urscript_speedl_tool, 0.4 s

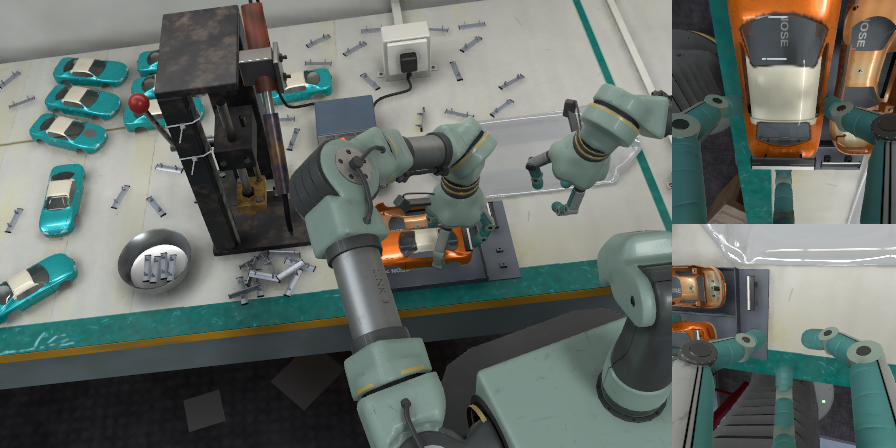R 254 1048 853, -22 95 23, 88 29 -38, 39, tips 0 -27 146, 24 13 146, -23 14 147. L 77 1120 812, -9 100 -1, -56 -4 83, 73, tips 0 46 146, 41 -23 146, -35 -21 146. Base. Camera 1192, -9 79 61, 99 11 0

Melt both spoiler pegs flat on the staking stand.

speedl(in_tool([0.000, 0.000, 0.000, 0.00, 0.00, 0.00]), a=5) # right
rq_move(186) # right
set_thumb([0.000, 0.000, 0.000]) # right
set_index([0.000, 0.000, 0.000]) # right
set_middle([0.000, 0.000, 0.000]) # right
speedl(in_tool([0.004, -0.001, -0.014, -0.05, -0.04, 0.04]), a=5) # left
rq_move(150) # left
set_thumb([0.000, 0.000, 0.000]) # left
set_index([0.000, 0.000, 0.000]) # left
set_middle([0.000, 0.000, 0.000]) # left
set_base([0.000, 0.000, 0.000])
